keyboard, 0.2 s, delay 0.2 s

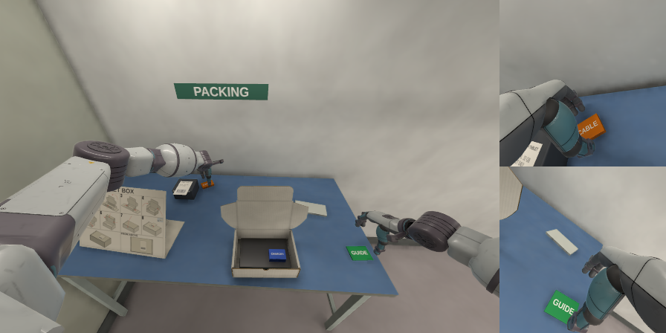R 491 636 394, 0 100 2, -2 -2 100, 100, tips 21 -2 153, 30 118 154, 6 118 154. L -278 700 837, 0 100 0, 47 0 -88, 67, tips 22 -14 153, 30 -102 154, 6 -102 154. Base. Head 17 36. Camera 1552, 0 58 81, 100 0 0

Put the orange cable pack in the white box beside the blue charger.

L> f10 x18 thumb 0 -8 0 index 0 7 0 middle 0 7 0
